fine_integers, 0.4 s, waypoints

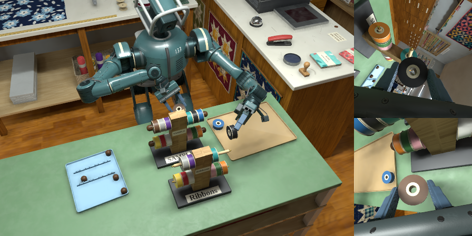R 408 -32 150, 44 40 -80, 18 -92 -36, 57. L 687 116 243, 61 -76 -21, 34 1 94, 57. Base. Camera 1426 -358 1219, -65 21 -73, 31 95 -1
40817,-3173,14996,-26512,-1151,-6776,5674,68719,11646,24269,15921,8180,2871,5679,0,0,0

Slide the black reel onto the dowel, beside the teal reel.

40825,-3180,14997,-26503,-1149,-6778,4876,74604,10682,21456,16040,8282,2982,4885,1,9,0
